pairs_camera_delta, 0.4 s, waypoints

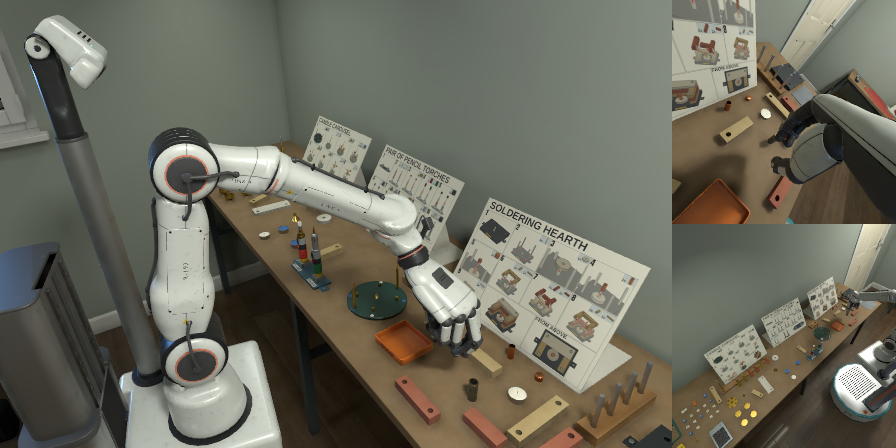R 238 246 993, 5 87 49, 74 29 -60, 30, tips 21 41 176, 34 92 178, 9 92 177, -14 57 93, -30 55 85. Base. Camera 827, -7 -88 -48

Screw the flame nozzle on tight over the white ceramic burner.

position x=+37 y=+42 z=-33 rotation rx=-1.2 ry=-11.2 rz=-7.7 grip=+1 thumb thumb_x=+0 thumb_y=+0 thumb_z=+0 index index_x=+0 index_y=+0 index_z=+0 middle middle_x=+0 middle_y=+0 middle_z=+0 ring ring_x=+0 ring_y=+0 ring_z=+0 little little_x=+0 little_y=+0 little_z=+0 | base forward=+0 left=+0 turn_left=+0.0
